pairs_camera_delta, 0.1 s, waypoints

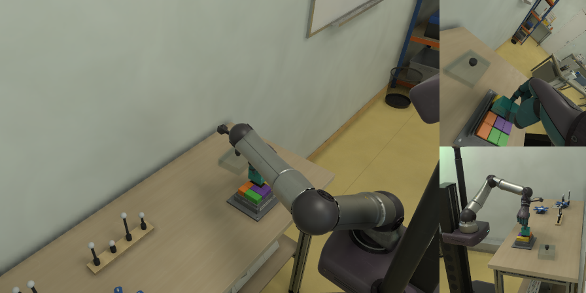R 129 72 1307, 1 78 63, 66 -47 58, 11, tips 15 28 124, 15 65 125, 7 45 63, -10 42 56, -22 42 51. Base. Camera 1008, -1 -78 -63

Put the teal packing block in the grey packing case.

position x=+1 y=+7 z=+5 rotation rx=-0.1 ry=-0.2 rz=+0.0 grip=-11 thumb thumb_x=+1 thumb_y=+18 thumb_z=-5 index index_x=+3 index_y=-17 index_z=-5 middle middle_x=+0 middle_y=+0 middle_z=+1 ring ring_x=+0 ring_y=+0 ring_z=+0 little little_x=+1 little_y=+0 little_z=+0 | base forward=+0 left=+0 turn_left=+0.0
